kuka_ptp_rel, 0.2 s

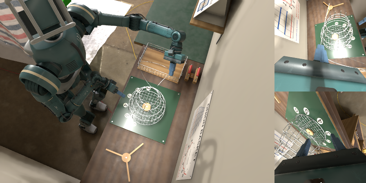R joints 7 8 -57 125 -22 -93 -18, 363 -6 99, 67 7 -74, -71 37 -60, 68. L joints 74 28 -50 59 94 -85 -89, 626 140 293, 13 -65 -74, -88 26 -39, 0. Torso joints 466. Base. Camera 619 -480 1297, -12 40 -91, 94 35 3

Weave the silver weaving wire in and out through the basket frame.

R: PTP_REL {A1 2.52, A2 -2.94, A3 -3.61, A4 -5.01, A5 -3.41, A6 0.38, A7 4.02}
R: GRIP(71.1)
L: PTP_REL {A1 -1.57, A2 1.78, A3 -0.42, A4 -0.41, A5 -0.42, A6 -0.71, A7 -9.97}
